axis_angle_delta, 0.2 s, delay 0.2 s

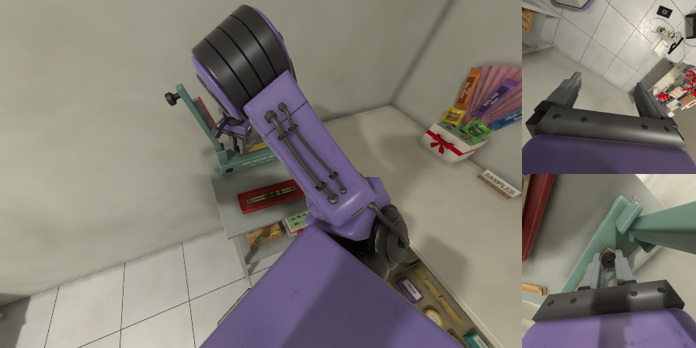R 519 -352 90, 0 0 -100, 93 37 0, 24. L 459 401 302, 0 0 -100, 0 100 0, 94. Head -45 52. Camera 103 -53 582, 43 -44 -79, -71 -71 0

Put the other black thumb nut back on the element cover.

right position: 0.0 0.0 -0.1; rotation: 0.00 0.00 1.00 11.1; gripper: 3.4
left position: 0.0 0.0 0.0
head: 0.1 0.0
